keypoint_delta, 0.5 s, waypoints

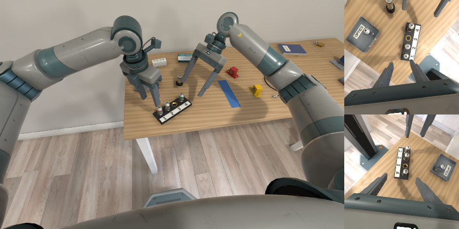R 89 464 475, -43 84 -33, -61 0 79, 102. L -86 443 380, 10 99 5, 83 -5 -56, 59. Camera 552, 0 82 57, 100 0 0

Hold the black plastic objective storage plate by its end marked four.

R500500500 L540511507463505472494498506
